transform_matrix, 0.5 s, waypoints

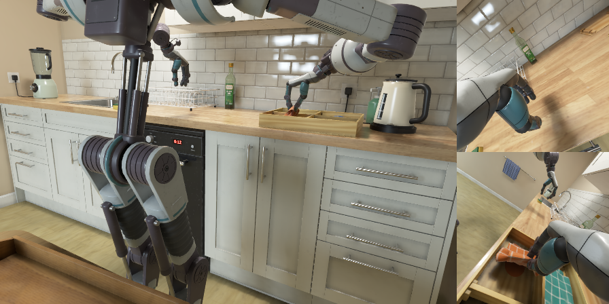R 644 -241 1000, 0 17 -99, 4 98 17, 0, tips 21 45 154, 30 65 155, 6 62 155. L 620 353 1083, 0 1 -100, -100 0 0, 45, tips 21 -25 153, 30 -91 155, 6 -90 154. Base. Camera -654 -606 1128, 86 45 -25, 47 -88 3
right matrix: -0.999 0.040 0.001 0.644 0.040 0.985 0.170 -0.241 0.006 0.170 -0.985 1.000; gripper: 0.000; thumb: 0.021 0.045 0.154; index: 0.030 0.065 0.155; middle: 0.006 0.062 0.155
left matrix: 0.002 -1.000 0.000 0.620 -1.000 -0.002 0.007 0.353 -0.007 0.000 -1.000 1.083; gripper: 0.045; thumb: 0.021 -0.025 0.153; index: 0.030 -0.091 0.155; middle: 0.006 -0.090 0.154
base: 0.000 0.000 0.000

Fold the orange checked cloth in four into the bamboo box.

right matrix: -0.993 0.120 0.013 0.647 0.120 0.978 0.170 -0.262 0.007 0.171 -0.985 0.983; thumb: 0.025 0.075 0.142; index: 0.029 0.048 0.147; middle: 0.007 0.051 0.150
left matrix: 0.002 -1.000 0.000 0.620 -1.000 -0.002 0.008 0.353 -0.008 0.000 -1.000 1.083; middle: 0.006 -0.091 0.154
